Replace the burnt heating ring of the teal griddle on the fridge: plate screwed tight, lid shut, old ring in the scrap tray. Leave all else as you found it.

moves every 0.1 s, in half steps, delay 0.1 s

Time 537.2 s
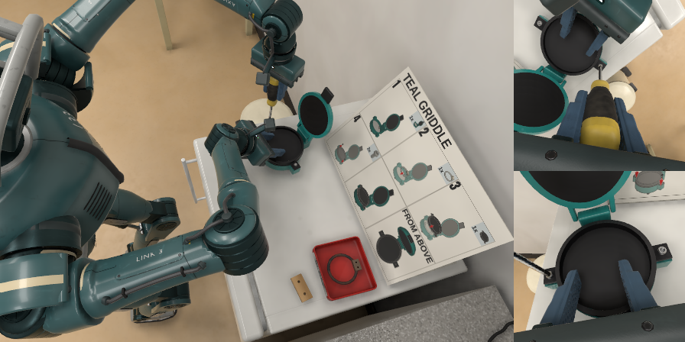C564 R521712374562569537551500414045e498637288 L518678388501600500436500577029e452620426

L504510498501624503500
L502510497501622503500e506514501
L502510497502622501500e504510500
L499510497502624501500
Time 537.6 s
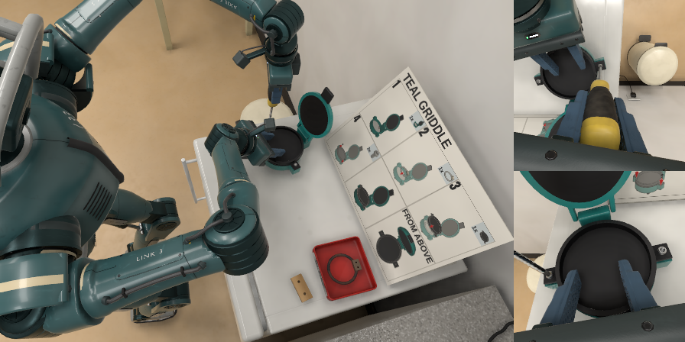C564 R521712374562569537551500414045e498637288 L518678387501600500517500599029e453623426

L499510497502624501500
L497510498502622501500
L496510500503622502500
L494510501503624502500
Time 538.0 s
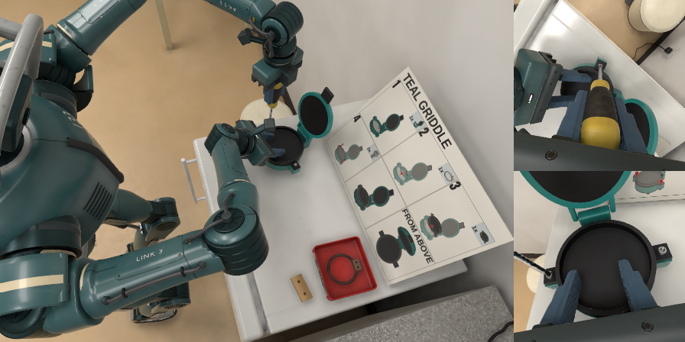C564 R521712374562569537551500414045e498637288 L517678386501600500586500550029e454626427

L495510504502622501500e499510506
L495510504502622501500e499508506
L496510507502622501500e499510506
L496510507503624502500
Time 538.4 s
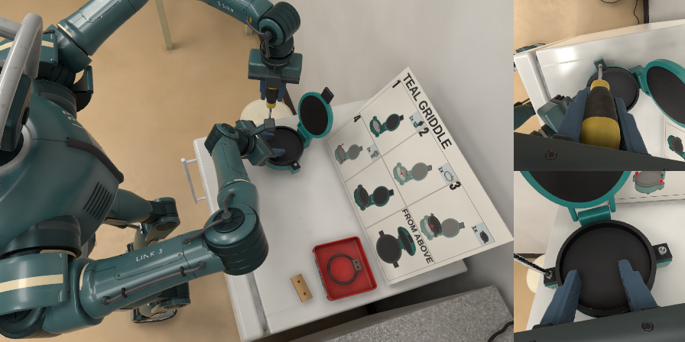C564 R521712374562569537551500414045e498637288 L516678386500600499590500456029e454628429

L497510508503624499500
L496510510503622499500
L499510509502614501500
L502502508502574501500
